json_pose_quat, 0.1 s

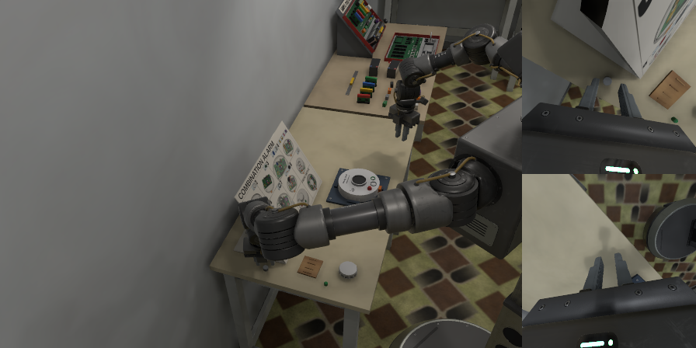R 603 -271 106, 0 1 -100, -100 1 0, 22. L 507 482 47, 15 -14 -98, -64 -77 1, 36. Base. Camera -306 984 1227, 64 -41 -65, -60 -79 -9
{"right": {"position": [0.603, -0.271, 0.106], "rotation": [0.003, -0.703, 0.712, 0.002], "gripper": 0.022}, "left": {"position": [0.507, 0.482, 0.047], "rotation": [0.039, 0.936, -0.336, 0.095], "gripper": 0.036}, "base": [0.000, 0.000, 0.000]}

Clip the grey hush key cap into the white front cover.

{"right": {"position": [0.604, -0.274, 0.107], "rotation": [0.000, -0.706, 0.708, 0.000]}, "left": {"position": [0.510, 0.483, 0.044], "rotation": [0.037, 0.937, -0.335, 0.096]}}
